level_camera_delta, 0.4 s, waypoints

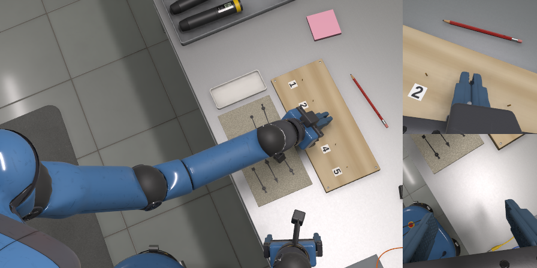R 64 1533 272, 5 90 43, 100 -6 0, 94. L 162 1631 601, 65 62 44, 56 0 -83, 5. Camera 1672, -9 94 33, 100 9 0

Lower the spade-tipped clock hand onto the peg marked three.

R500500500 L499501500500500500499
